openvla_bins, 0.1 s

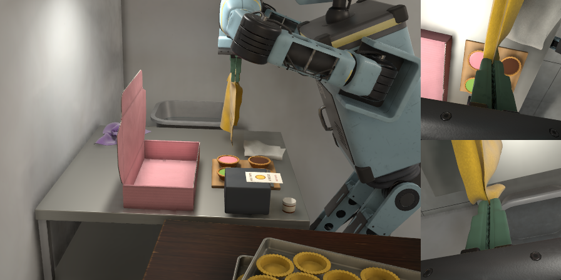R 81 -258 1634, -4 94 34, -100 -5 1, 1. L 76 -190 1450, -3 94 35, 100 4 -2, 2. Base. Camera 580, 3 -94 -35

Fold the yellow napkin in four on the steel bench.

128 128 128 128 128 128 0 128 128 128 128 128 128 0 128 128 128
